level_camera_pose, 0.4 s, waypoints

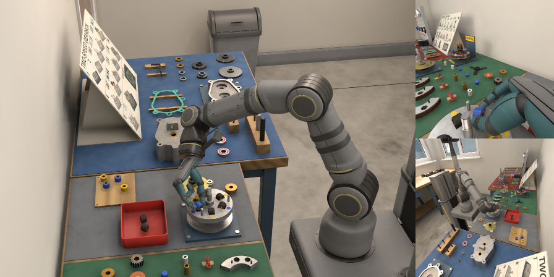R -33 905 1050, 44 71 -56, -79 0 -61, 6, tips 12 27 104, 13 52 105, 5 38 53. Base. Camera 979, -1 56 83, 100 1 0
R492726513544571444421500439006t500500500i500500500m500500500 B500500500

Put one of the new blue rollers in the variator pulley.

R492727512544571444421500439000t501507498i501493498
